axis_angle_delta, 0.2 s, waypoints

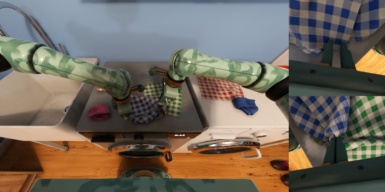R 445 -82 921, 3 20 -98, 99 -13 0, 2. L 400 87 876, 4 1 -100, -96 -29 -4, 15. Base. Head 0 52. Camera 171 0 1296, 62 0 -79, 0 -100 0

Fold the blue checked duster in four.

right position: 0.0 0.0 0.0; rotation: 0.00 0.21 0.98 0.1; gripper: 0.1
left position: 0.3 -0.1 0.0; rotation: -0.65 0.57 -0.51 1.0; gripper: 4.3
base: 0.0 0.0 0.0
head: 0.2 0.0
